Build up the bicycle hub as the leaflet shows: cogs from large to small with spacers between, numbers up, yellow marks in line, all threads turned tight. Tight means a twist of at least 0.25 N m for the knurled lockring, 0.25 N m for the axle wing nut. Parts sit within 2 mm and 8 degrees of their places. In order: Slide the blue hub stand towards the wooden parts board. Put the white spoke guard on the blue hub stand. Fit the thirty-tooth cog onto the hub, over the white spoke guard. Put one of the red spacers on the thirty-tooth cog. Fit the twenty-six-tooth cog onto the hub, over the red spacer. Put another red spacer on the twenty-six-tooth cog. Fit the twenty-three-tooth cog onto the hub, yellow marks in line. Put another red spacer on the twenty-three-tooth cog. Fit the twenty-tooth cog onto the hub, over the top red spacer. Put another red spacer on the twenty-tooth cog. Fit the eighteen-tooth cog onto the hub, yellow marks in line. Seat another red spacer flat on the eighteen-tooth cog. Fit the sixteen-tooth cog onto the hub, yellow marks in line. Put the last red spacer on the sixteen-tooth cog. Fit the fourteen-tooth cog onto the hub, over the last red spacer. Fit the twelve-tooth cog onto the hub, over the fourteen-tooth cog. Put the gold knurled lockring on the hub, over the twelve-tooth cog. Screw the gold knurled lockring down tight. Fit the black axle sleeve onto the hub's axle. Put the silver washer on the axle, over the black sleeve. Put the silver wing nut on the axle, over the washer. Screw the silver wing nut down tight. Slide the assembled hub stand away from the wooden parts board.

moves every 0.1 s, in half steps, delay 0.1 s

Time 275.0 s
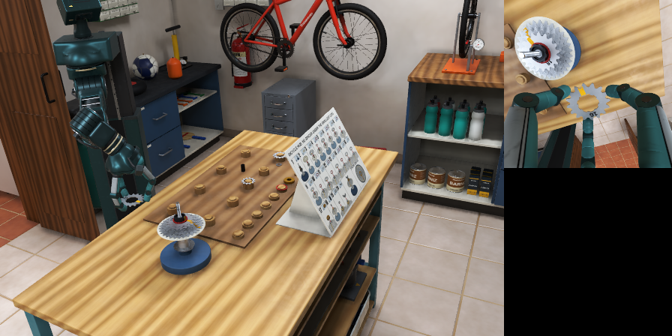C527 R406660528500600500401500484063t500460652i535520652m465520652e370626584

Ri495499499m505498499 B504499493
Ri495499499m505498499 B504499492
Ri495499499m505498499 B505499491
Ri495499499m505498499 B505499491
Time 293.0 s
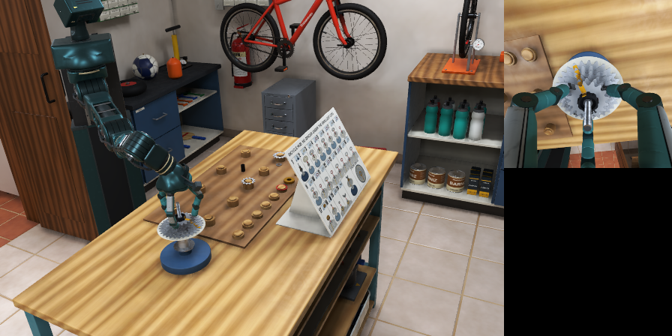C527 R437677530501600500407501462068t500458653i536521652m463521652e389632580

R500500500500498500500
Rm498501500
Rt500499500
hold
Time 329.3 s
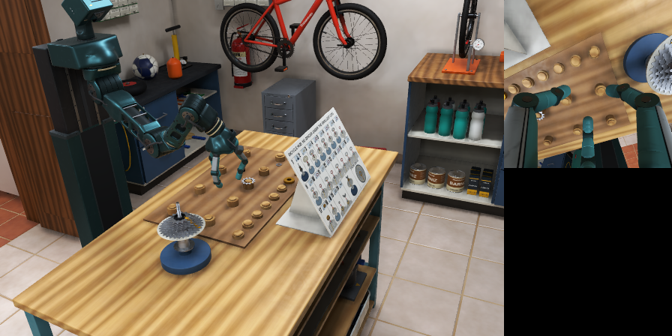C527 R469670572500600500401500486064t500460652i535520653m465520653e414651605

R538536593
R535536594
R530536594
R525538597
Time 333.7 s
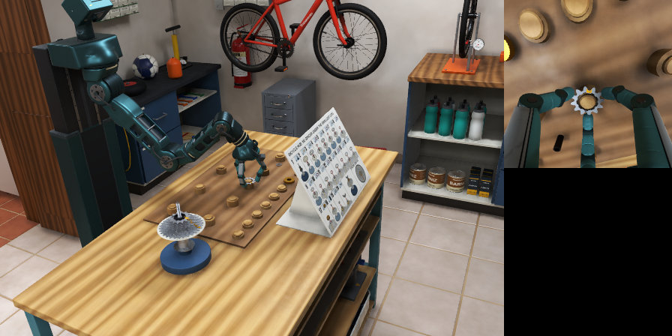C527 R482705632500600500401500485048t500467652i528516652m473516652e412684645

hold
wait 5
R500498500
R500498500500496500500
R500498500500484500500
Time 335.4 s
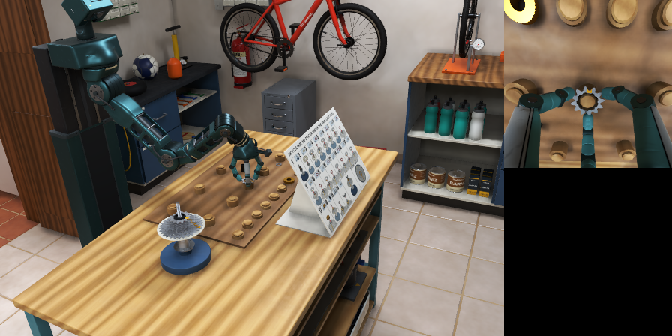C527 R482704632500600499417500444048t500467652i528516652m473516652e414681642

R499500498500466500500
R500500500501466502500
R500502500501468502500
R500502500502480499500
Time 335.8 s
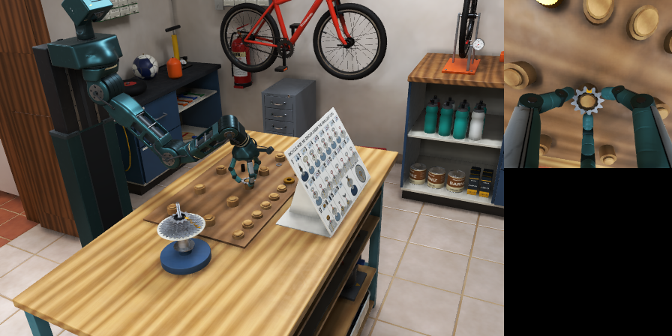C527 R482704632500600499434500425048t500467652i528516652m473516652e416678640

R500500500i497497499m502498500
Ri497497499m502498500
Ri497497499
Ri498498499m502498499
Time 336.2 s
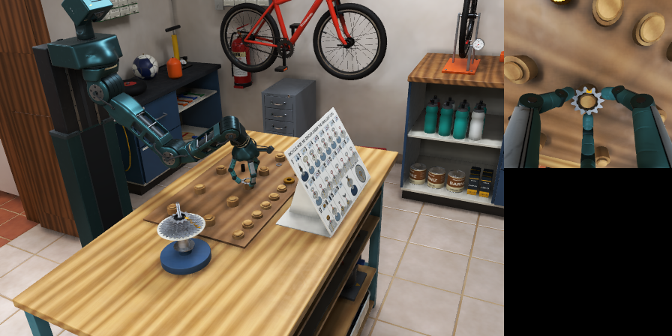C527 R482705631500600500441500419049t500467652i528516652m472516652e417677639

Rt500501500i499499500m501499500
Rt500499500i501500500m499500500
Rt500498500i501501500m499501500
Rt500498500i502501500m498501500
Rt500497500i502501500m498501500
Rt500497500i503502500m496502500
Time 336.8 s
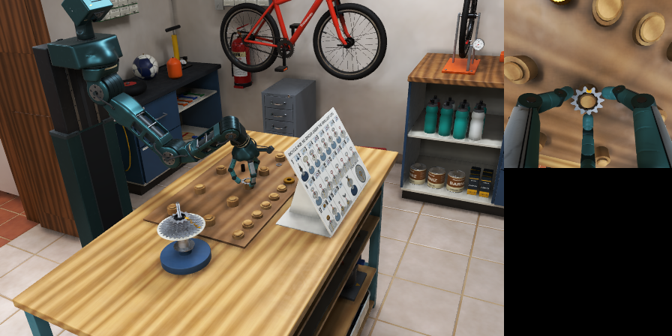C527 R482705632500600500441500419052t500465652i530517652m471517652e417677639

Rt500497500i503502500m496502500
hold
Ri502501500
hold
hold
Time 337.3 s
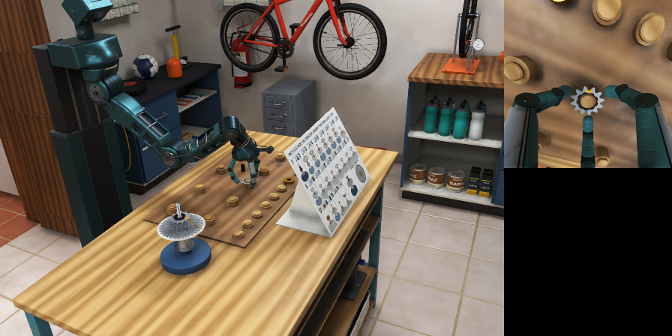C527 R482705632500600500441500419061t500461653i534519652m467519653e417677639

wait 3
R500500500498510501500
R500500500498520501500
R500500500500528500500
R502498499500532500500
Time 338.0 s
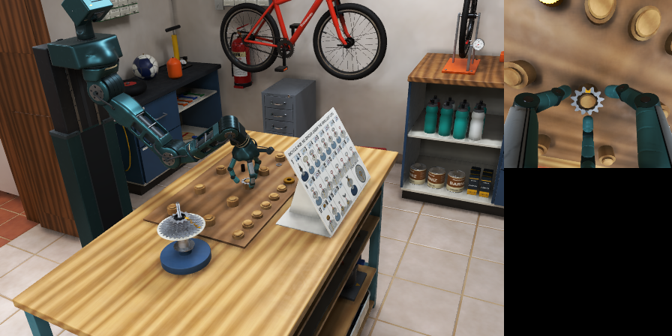C527 R482705632500600500433500426061t500461653i534519652m467519653e416678639

R500500500500534500500
R500500500500534500500
R500500500500536500500
R501500502499534498500
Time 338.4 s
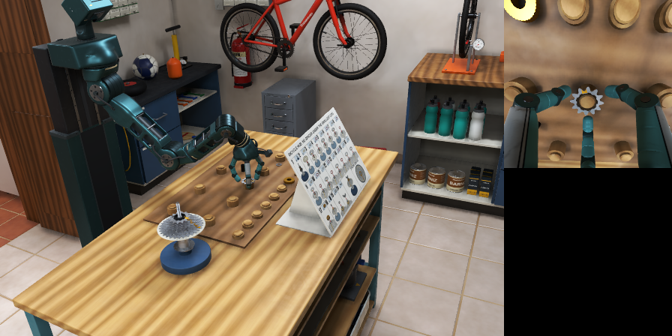C527 R482705631500600500416500445061t500461653i534519652m467519653e415680641

R501500502499534498500
R500500500500534500500
R500500500500534500500
R500500500500532500500
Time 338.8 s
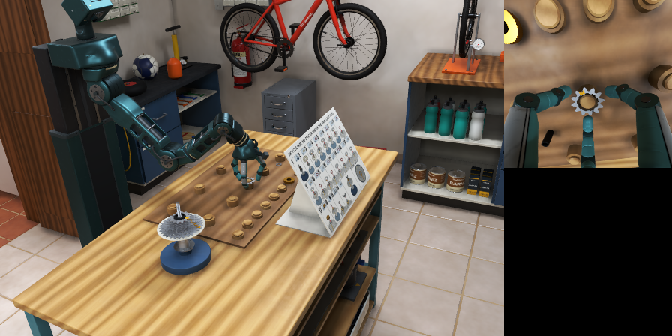C527 R482705631500600500405500469061t500461653i534519652m467519653e413683643

R500500500500526500500
R500500500500520500500
hold
R500500500498504501500
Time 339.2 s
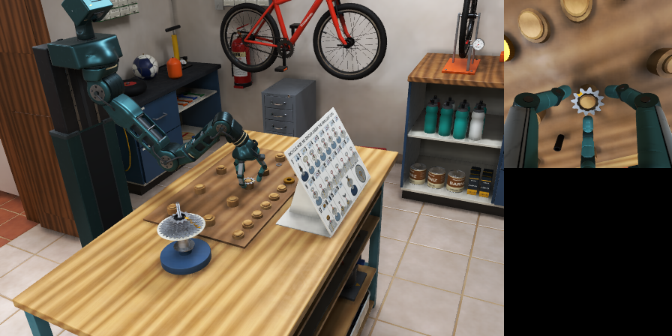C527 R482705632500600501401500485061t500461653i534519652m467519653e412684645

hold
hold
R500498500500498500500t500503500i498499500m503498500
R500500500500496500500t500505500i493496500m505497500
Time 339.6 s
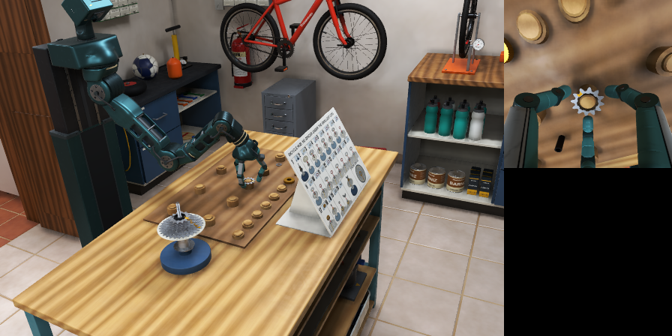C527 R482705632500600500401500487061t500461653i534519652m467519653e412684646

Rt500505500i492495500
R500500500500498500500t500505500i496498500m505497500
Rt500505500i496498500m505497500
Rt500502499i498499499m503498499
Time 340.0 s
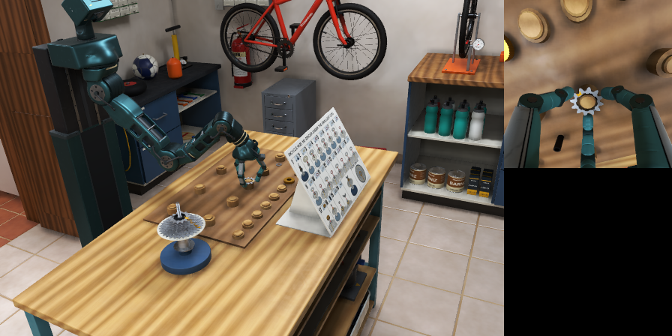C527 R482705632500600500401500485050t500466653i528516652m471517653e413684645

Rt500503498i495497498m504497498
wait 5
R499500498
hold
R497500499
R497500499
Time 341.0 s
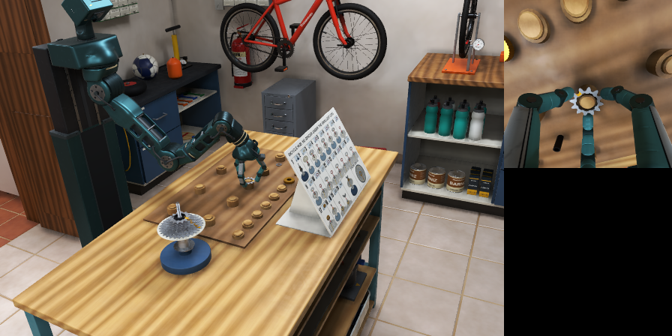C527 R482705631500600500401500485048t500467652i527516652m472516652e412684645

hold
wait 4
R500498500
R500496500
R500488500i497497499
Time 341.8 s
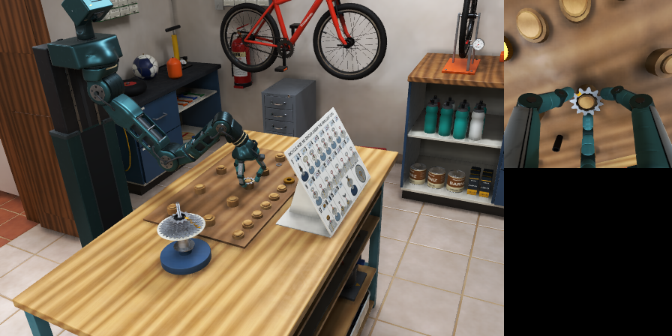C527 R482705631500600500401500485048t500467652i527516652m472516652e412684645

R499478498
R501458488
R501440475
R500440445
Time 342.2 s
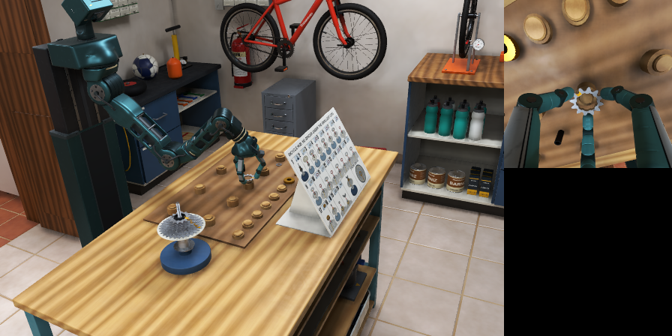C527 R482700630500600500401500485048t500467652i527516652m472516652e414682644

R498452419
R496458404t500503500i497497499
R492458402i497497499
R486458402500502500500i497497499
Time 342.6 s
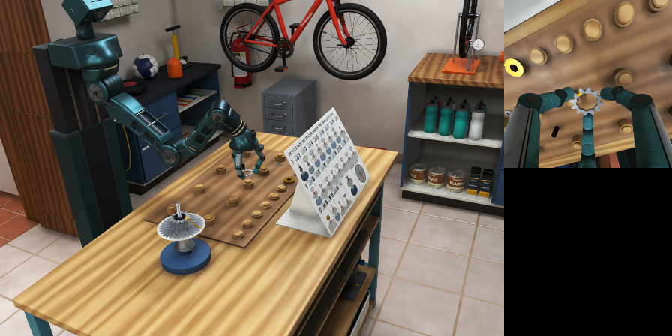C527 R482688615500600500401500485048t500466652i527516652m472516652e419673634

R481458402t500504499i497497499
R476460405i497497499
R472462407i497497499m503498499
R469462408i497497499
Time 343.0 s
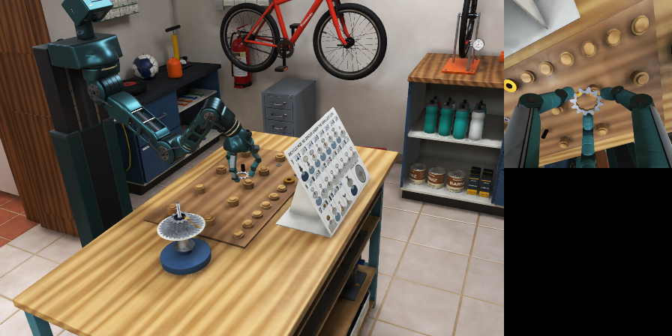C527 R478679594500600500401500486048t500467652i527516652m472516652e419664620

R466460408499502498500i497497499
R461460410i497497499
R457462412i497497499
R453464414i497497499
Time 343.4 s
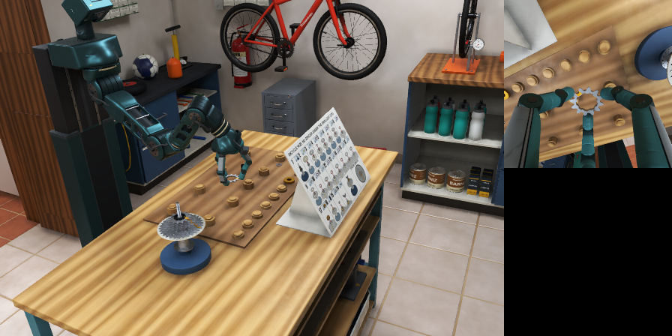C527 R470671574500600500401500486048t500467652i527516652m472516652e415654608

R449466414i497497499
R444470416498502501500i497497499
R440474418i497497499
R436478420i497496499
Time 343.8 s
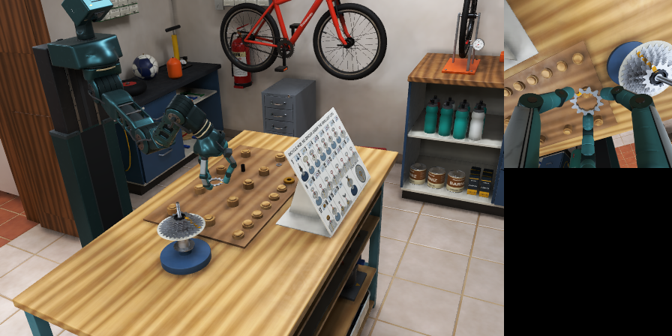C527 R461665557500600500401500487048t500467652i527516652m472516652e409643597

R433482421i497496499
R432488424500502500500i497496499
R433494430i497496499
R447496450i497496499
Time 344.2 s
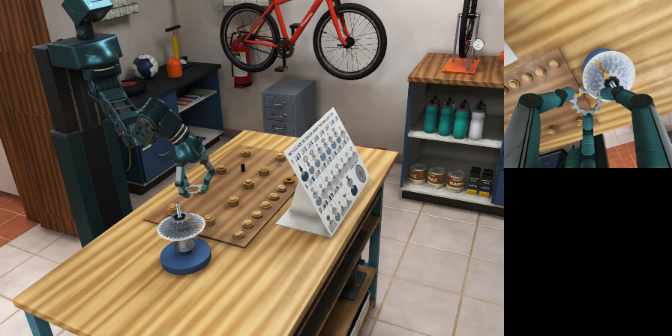C527 R445660538500600500401500488048t500467652i527516652m472516652e399632588

R465498468i497496499
R484498486i497496499
Ri497496499
Ri497496499
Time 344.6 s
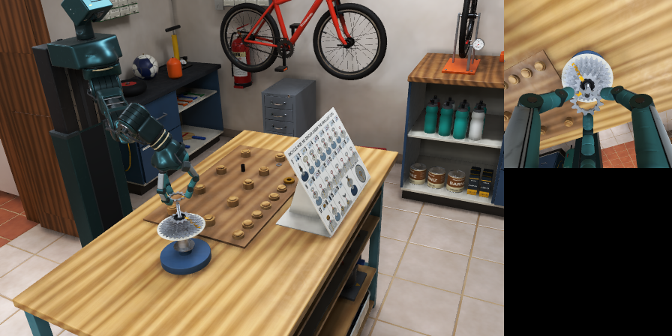C527 R437660530500600500401500488048t500467652i527516652m472516652e394626584

Ri497496499
R500504500i497496499m503498499
R500522500i497496499m503498499
R500542500i497496499
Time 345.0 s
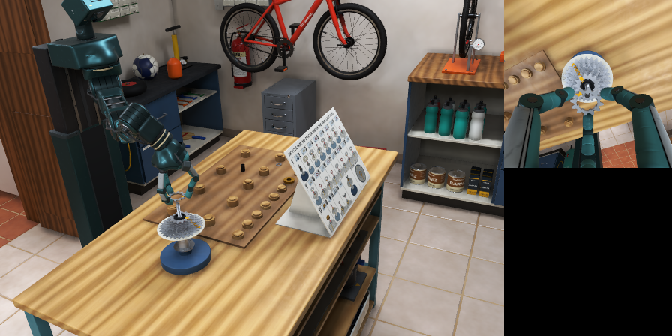C527 R437660530500600500401500488048t500467652i527516652m472516652e394626584

R502548499t500504499i497496499
R502546499i497496499
R501540502i497496499
R499532503499500498500i497496499
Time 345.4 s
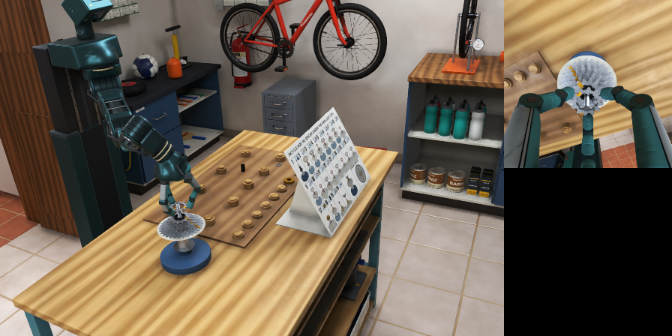C527 R437669530500600500401500488048t500467652i527516652m472516652e394633585

R500518500i497496499
R499510498i497496499
Ri497496499
Ri497496499m503498499
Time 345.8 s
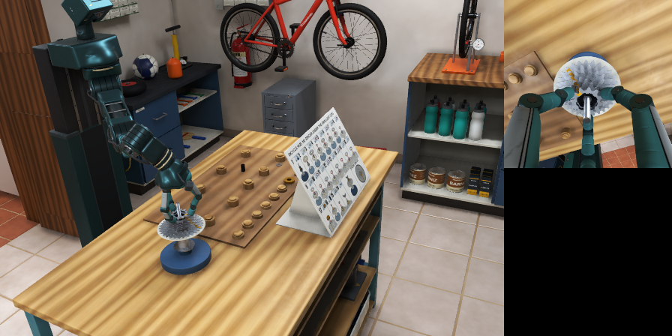C527 R437674530501600499401501488048t500467652i527516652m472516652e393637586

Ri497496499m503498499
Ri497496499
Ri497496499
Ri497496499
Ri497496499
Ri497496499
Ri497496499
Ri497496499
Ri497496499m502498499
Ri497496499m502498499
R499500503i497496499m503497499
R499502503i497496499m503497499
R499502503i497496499m503497500
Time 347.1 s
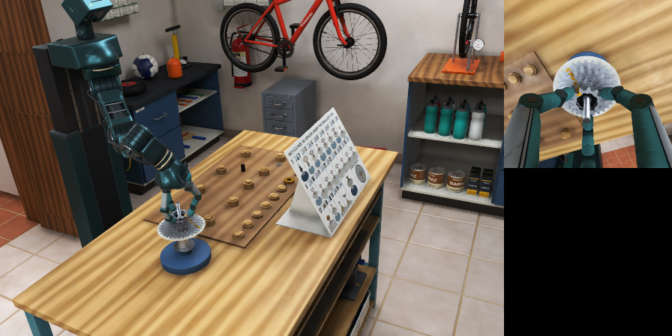C527 R437674530501600499401501488048t500467652i527516652m471516652e393637586

Ri497496499m503497500
Ri497496499m503497499
Ri497496499m503497499
Ri497496499m503497499
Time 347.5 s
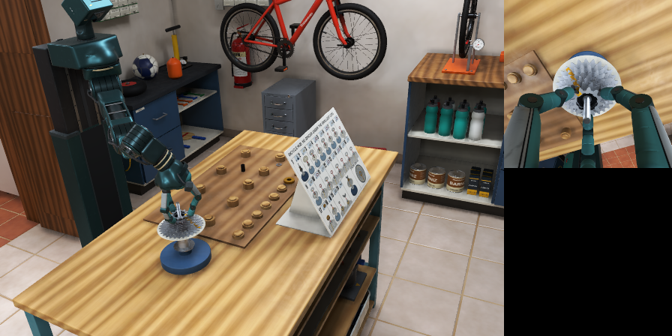C527 R437675530501600499401501488048t500467652i527516652m472516653e393638586

Ri497496499m502498499
Ri497496499m502498499
Ri497496499m502497499
Ri497496499m503497499
Ri497496499m503497499
Ri497496499m503497499
Ri497496499m503497499
R500500500501500502500i497496499m503497499
Ri497496499m503497499
R502500499i497496499m503497499
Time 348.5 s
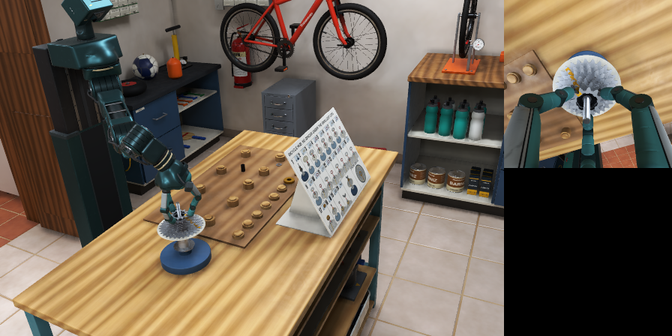C527 R437675530500600500401500488048t500467652i527516652m471516652e393637586

Ri497496499m503497499
Ri497496499m503497499
Ri497496499m503497499
Ri497496499m503497499
Ri497496499m503497499
Ri497496499m503497499
Ri497496499m503497499
Ri497496499m503497499
Ri497496499m503497499
Ri497496499m503497499
Rt500503499i498497499m502498499
Rt500501500i499499500m501499500
Rt500499500i501500500m499500500
Rt500498500i501501500m499501500
Rt500498500i502501500m498501500
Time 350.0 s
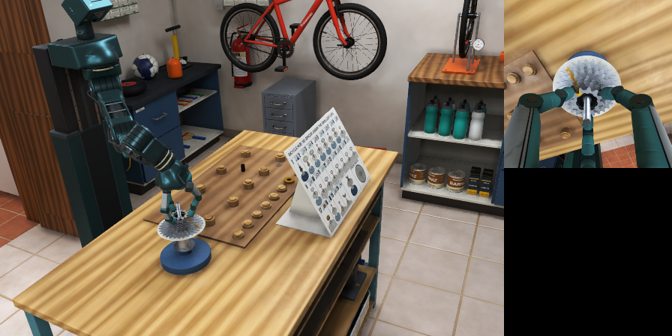C527 R437675530500600500401500488049t500466652i527516653m471517653e393637586

R500500500500498500500t500498500i502501500m497501500
Rt500496500i505503500m496502500
Rt500497500
hold
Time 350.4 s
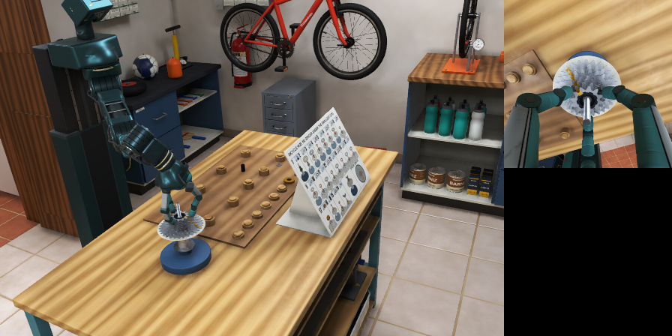C527 R437675530500600500401500487055t500463653i530517653m468518653e393636586

hold
hold
R500476500t500503500i497498500m503498500
R501452502t500503499i496498499m504498499
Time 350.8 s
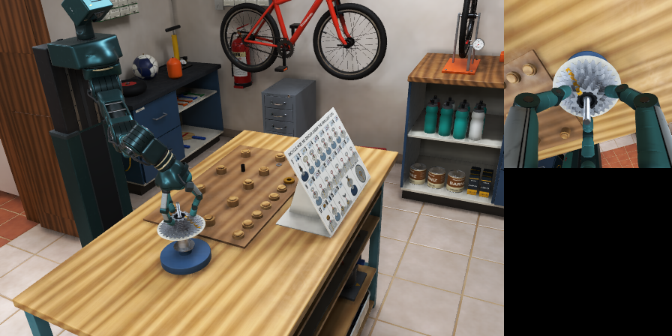C527 R437674530500600500401500487060t500461653i533519653m467519653e393636586

R507430505t500511497i486492496m514492496
R516428514t500503500i498499500m503498500
R541458538t500507499i491495498m509495498
R568500562500502500500t500497502i504503502m496502502
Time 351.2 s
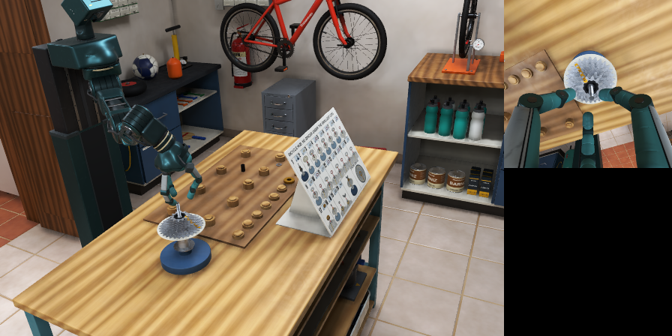C527 R438662531500600500401500487042t500469651i524514651m475514651e395629585

R579524575501504502500t500498501m496502501
R579528580
R575530581500504500500
R571528581
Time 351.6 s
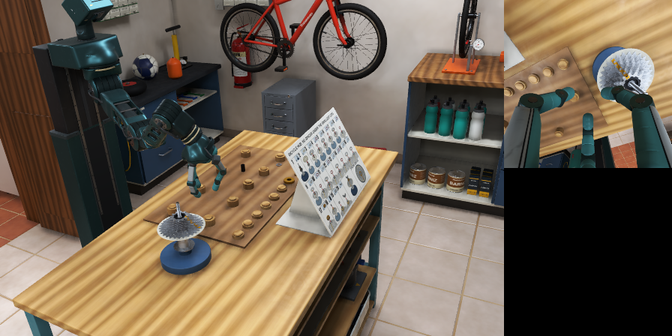C527 R456665549499600500401499489049t500467652i528516652m472516652e405639593

R569528582502502499500
R569528582502502499500
R568530585500504500500
R568530585500504500500
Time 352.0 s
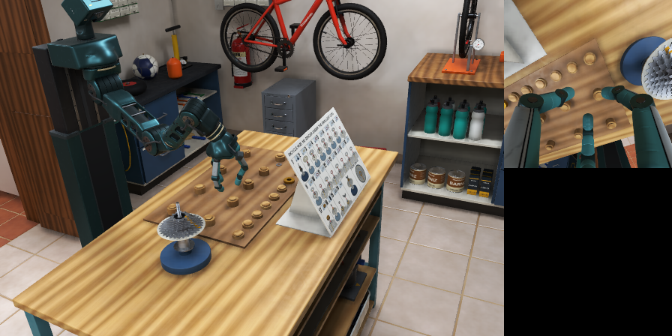C527 R471671566500600500400500492049t500467652i528516652m471517652e414648603

R566530586
R566530586500502500500
R566530586500504500500
R567530583
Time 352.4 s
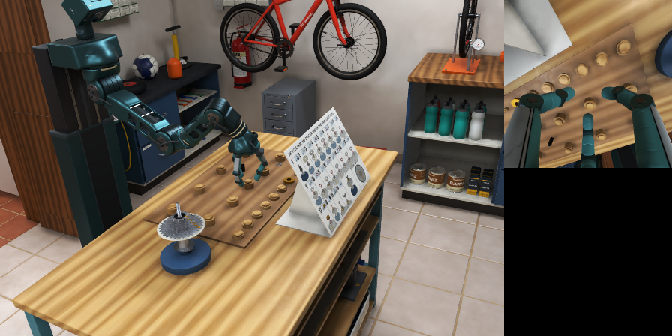C527 R485678585499600500400499494049t500467652i528516652m471517652e421654615

R565530584499502498500
R564530587499504498500
R564528587500504500500
R563528587
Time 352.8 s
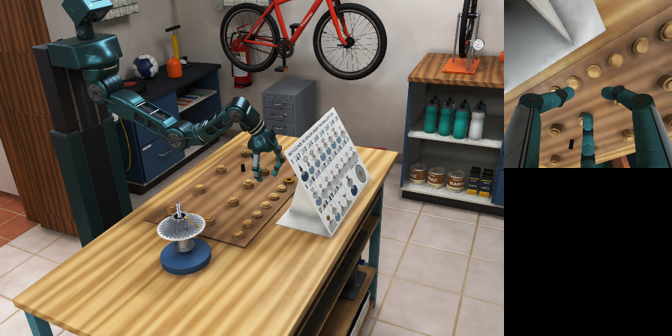C527 R500684604500600500400500497049t500467652i528516652m471517652e428656627

R562528590499502498500
R560528591499504498500
R558526592
R552528588502502499500
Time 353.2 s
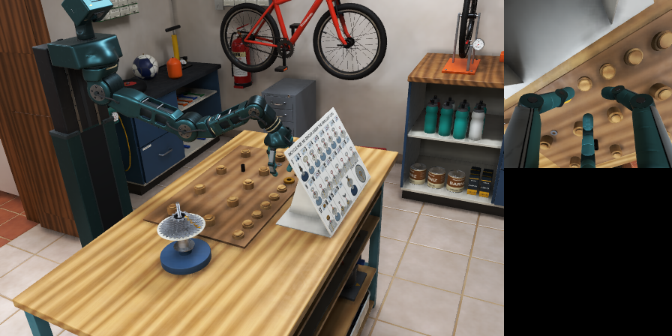C527 R512690621499600500400499499049t500467652i528516652m471517652e434652639

R537536567501502497500
R521540543499502498500
R509528518
hold
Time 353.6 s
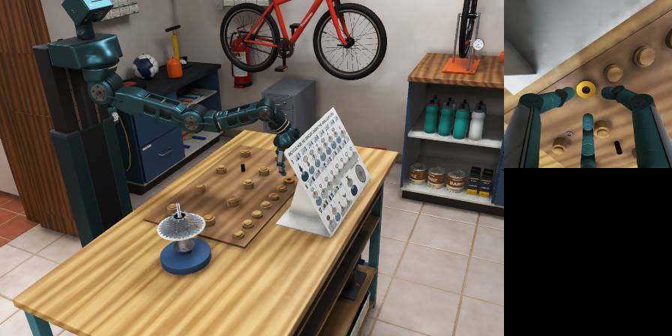C527 R520698636499600500400499500049t500467652i528516652m471517652e438648647

hold
hold
R500500500
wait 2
R500500500
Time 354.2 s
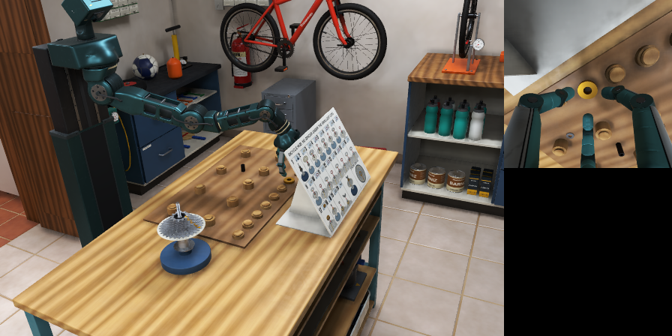C527 R520699636500600500400500500049t500467652i528516652m471517652e438648648

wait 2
R500514500500502500500
R502530499
R500538500500502500500
R502534499
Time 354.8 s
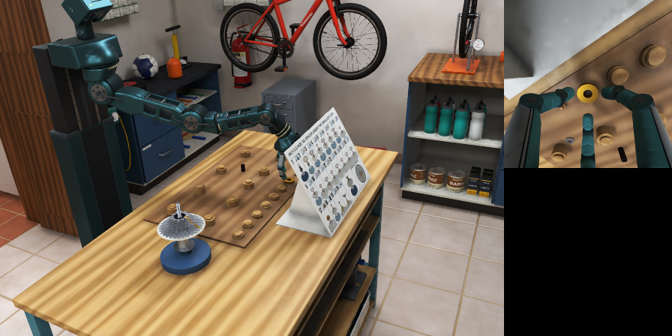C527 R520703636500600500400500501049t500467652i528516652m471517652e438648648

R500530500500502500500
R500522500
R500512500
hold
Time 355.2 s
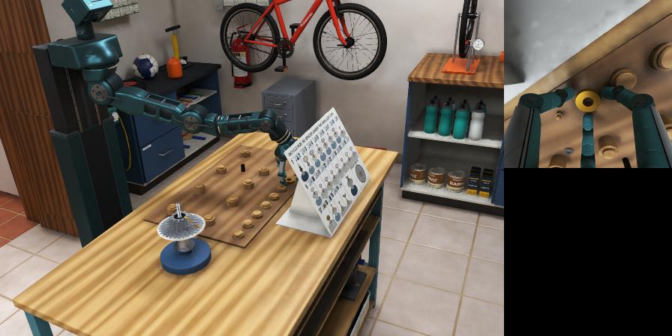C527 R520709636500600500400500502049t500467652i528516652m471517652e438648648

hold
Rt500503500i498499500m502499500
R499500498500498500500t500508500i493496500m507496500
R500500500500496500500t500503500i498499500m502499500
R500500500t500504499i494496498m505497499
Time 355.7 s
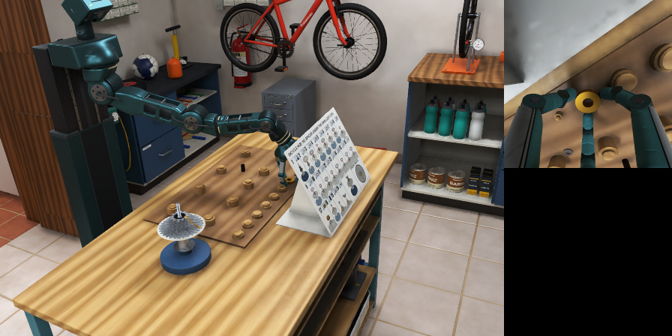C527 R520709636500600500400500501041t500472652i525515653m475515652e438648648

R500500500t500507498i491495497m509495497
Rt500507498
hold
hold
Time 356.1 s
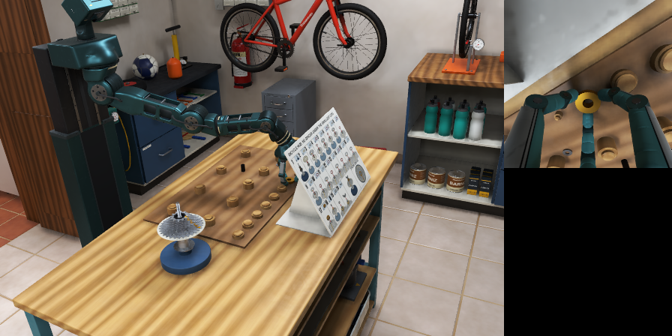C527 R520709636500600500400500501036t500474652i523513652m477513652e438648648

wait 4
R502496499
R502488499
R498474496
R490456485
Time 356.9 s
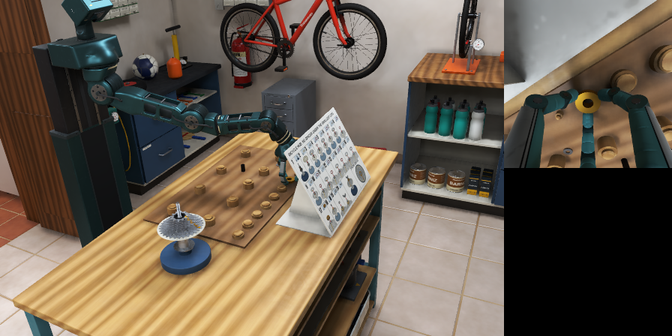C527 R521708636500600500400500501036t500474652i523513652m477513652e438648648

R482440469500498500500
R469442442
R454456420501496502500
R445464409
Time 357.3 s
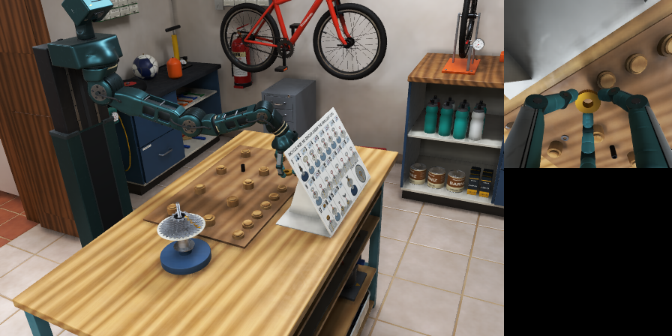C527 R518698631500600500400500500036t500474652i523513652m477513652e436651644

R442464408500498500500
R439462412500496500500
R438460414
R437460417501498502500
